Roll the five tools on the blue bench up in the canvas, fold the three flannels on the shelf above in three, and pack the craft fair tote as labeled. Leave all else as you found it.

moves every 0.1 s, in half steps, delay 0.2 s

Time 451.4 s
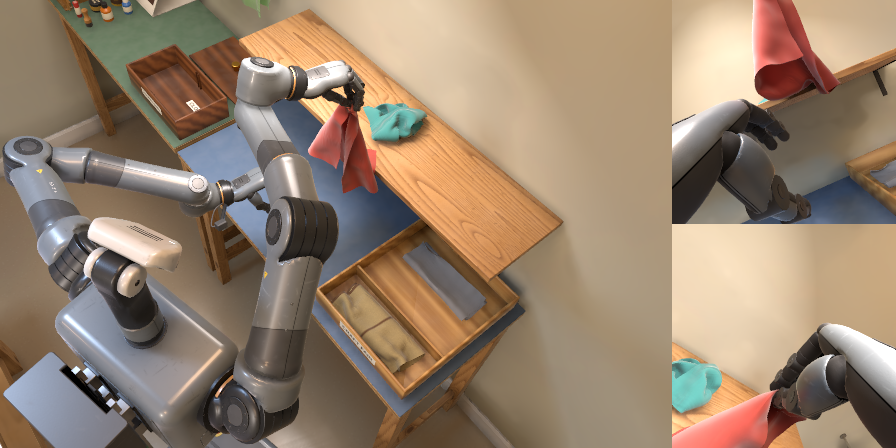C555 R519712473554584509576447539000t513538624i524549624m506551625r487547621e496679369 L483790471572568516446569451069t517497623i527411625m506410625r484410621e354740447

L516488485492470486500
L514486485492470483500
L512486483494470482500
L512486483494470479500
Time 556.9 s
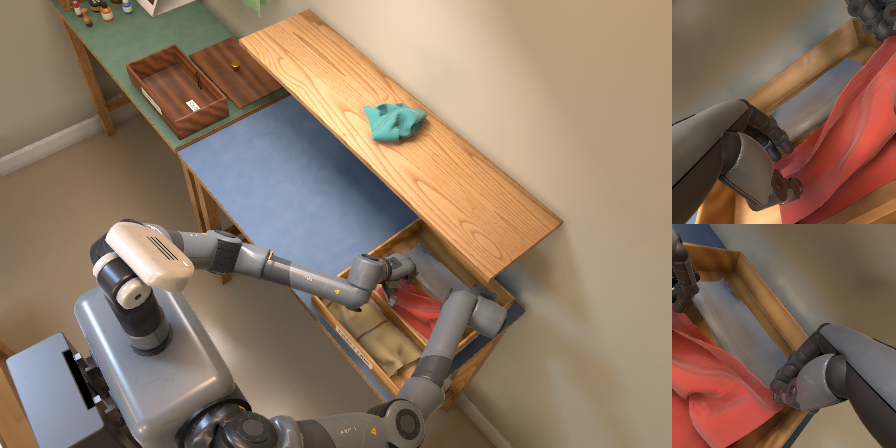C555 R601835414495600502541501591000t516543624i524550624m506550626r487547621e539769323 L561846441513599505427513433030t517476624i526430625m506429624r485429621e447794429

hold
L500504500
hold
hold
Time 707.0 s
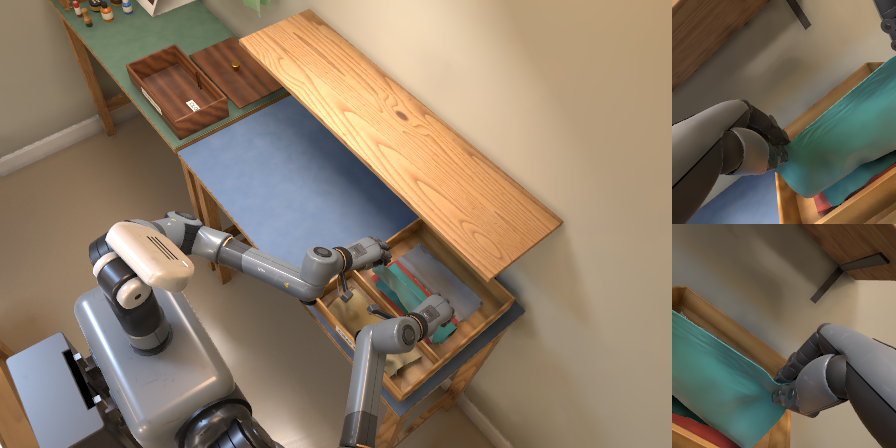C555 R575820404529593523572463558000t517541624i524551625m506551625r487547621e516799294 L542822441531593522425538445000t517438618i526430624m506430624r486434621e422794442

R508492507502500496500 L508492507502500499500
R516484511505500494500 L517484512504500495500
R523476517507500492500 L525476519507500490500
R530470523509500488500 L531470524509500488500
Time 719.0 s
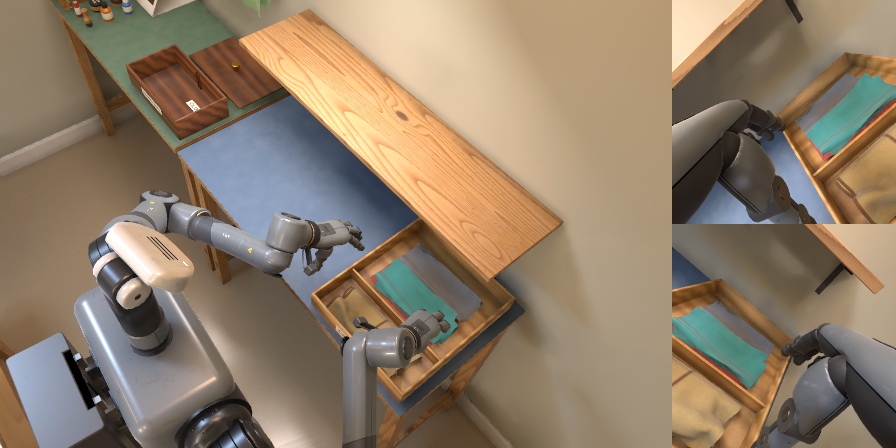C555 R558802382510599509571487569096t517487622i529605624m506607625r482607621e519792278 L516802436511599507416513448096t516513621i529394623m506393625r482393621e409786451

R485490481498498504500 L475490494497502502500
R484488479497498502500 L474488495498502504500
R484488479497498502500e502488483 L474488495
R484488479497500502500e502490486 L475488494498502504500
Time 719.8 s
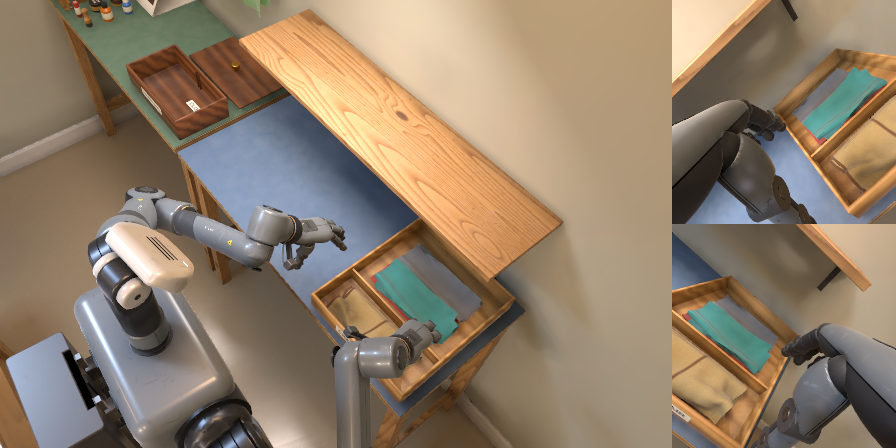C555 R552797373505600505570493571096t517487622i529605624m506607625r482607621e518789272 L504797433507600504414508450096t516513621i529394623m506393625r482393621e401784452

L497500500e501512492
Le502506496
hold
hold
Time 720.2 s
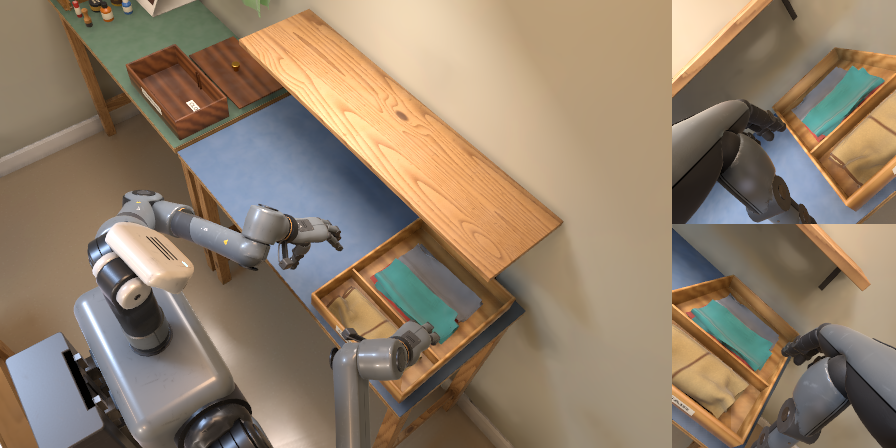C555 R551797372505600505569493572096t517487622i529605624m506607625r482607621e518789271 L503797433506600503414507450096t516513621i529394623m506393625r482393621e401785451

hold
hold
hold
hold
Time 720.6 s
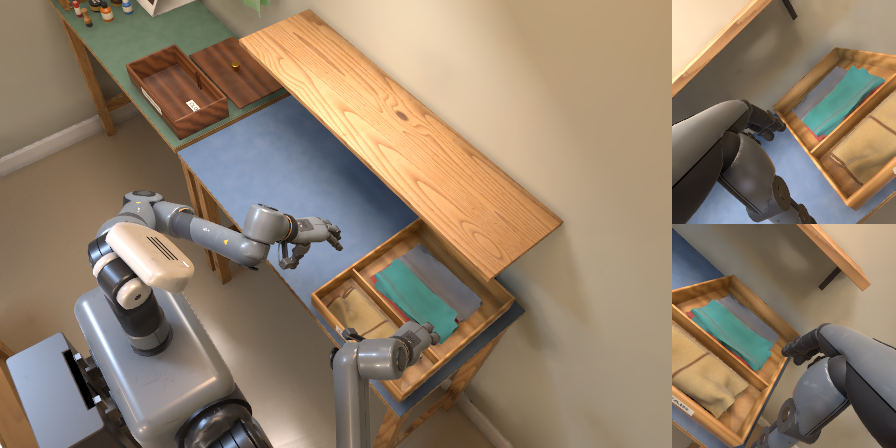C555 R551797372505600505569493572096t517487622i529605624m506607625r482607621e518789271 L503797433506600503414507450096t516513621i529394623m506393625r482393621e401786451

hold
hold
hold
hold
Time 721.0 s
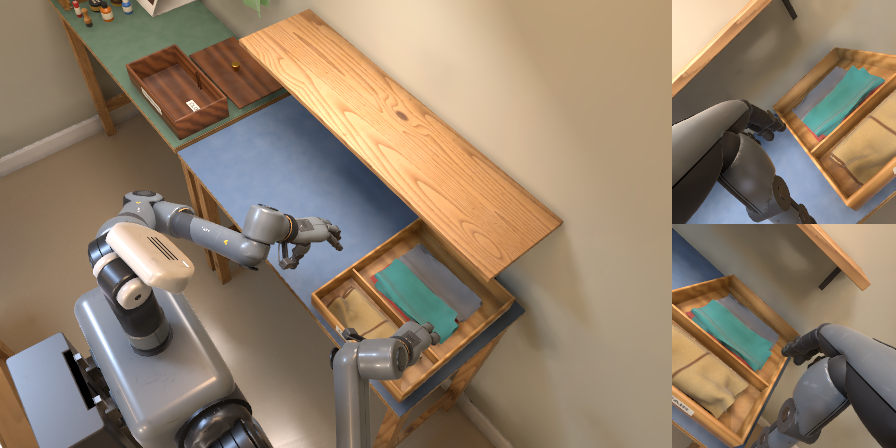C555 R551797372505600505569493572096t517487622i529605624m506607625r482607621e518789271 L503797433506600503414507450096t516513621i529394623m506393625r482393621e401786451

done
